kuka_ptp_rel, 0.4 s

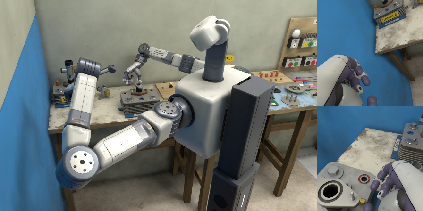R joints 79 17 -65 25 115 -91 -45, 658 -143 108, -49 26 -83, 47 88 0, 13, tips 17 27 106, 17 67 108, 7 43 74, -10 41 66, -22 39 59. L joints 101 94 -65 134 93 -87 36, 375 353 293, 0 0 -100, -100 9 0, 9, tips 18 -30 106, 18 -65 108, 6 -43 74, -10 -40 66, -22 -39 59. Torso joints 653. Base. Camera -475 832 879, 59 -62 -52, -71 -70 3

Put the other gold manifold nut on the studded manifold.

R: PTP_REL {A1 -2.98, A2 0.89, A3 0.44, A4 3.34, A5 -0.69, A6 1.40, A7 -0.74}
L: PTP_REL {A1 0.01, A2 0.10, A3 -0.01, A4 0.03, A5 0.03, A6 0.04, A7 -0.05}
L: GRIP(9.2)
